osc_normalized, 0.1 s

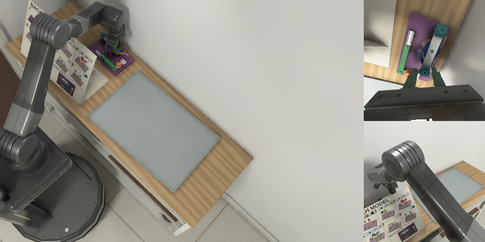R 696 150 940, 0 0 -100, 92 40 0, 37. Base. Camera 96 -619 2376, 35 18 -92, 67 -73 11

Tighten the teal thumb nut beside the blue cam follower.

[0.000, 0.000, 0.000, 0.000, 0.000, 0.000, 1.00, 0.000, 0.000, 0.000]
